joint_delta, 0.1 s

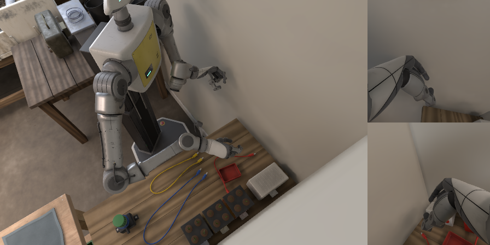R joints 9 52 -40 123 -21 -42 124, 595 -213 1090, 54 62 -57, 84 -47 29, 20, tips 15 24 122, 17 75 123, 7 47 80, -11 43 71. L joints 12 1 -59 130 -58 -112 118, 464 55 1145, 77 -28 -57, -34 -94 0, 13, tips 16 -30 122, 18 -71 123, 7 -47 80, -11 -43 71. Torso joints 882. Base. Camera 580 -657 2023, -23 45 -86, 94 32 -9

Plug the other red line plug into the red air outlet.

R497420490434462476507496t500503500i501498500m500500500r500500500 L499501500500500501501499t500500500i500501500m500500500r500500500 B500500500
